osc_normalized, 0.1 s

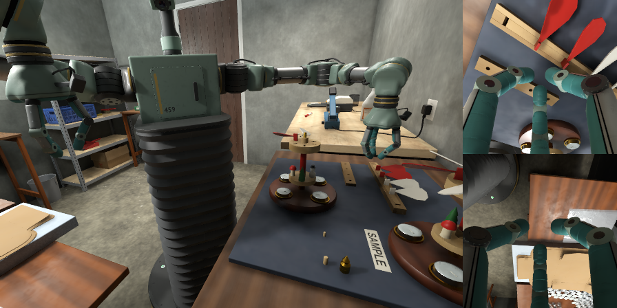R 350 -267 243, 0 0 -100, 41 -91 0, 31, tips 0 -23 146, 20 12 147, -20 12 146. L 391 555 92, -1 -1 -100, 92 40 -1, 16, tips 0 16 146, 14 -8 147, -14 -8 147. Base. Camera 832 -74 352, -89 29 -35, 33 94 -6

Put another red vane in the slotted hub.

[0.000, 0.000, 0.000, 0.000, 0.000, 0.000, 0.57, 0.000, 0.000, 0.000, 0.000, 0.000, 0.000, 0.000, 0.000, 0.000, 0.003, 0.020, -0.021, -0.009, 0.005, -0.009, 0.77, 0.000, 0.000, 0.000, 0.000, 0.000, 0.000, 0.000, 0.000, 0.000, 0.000, 0.000, 0.000]
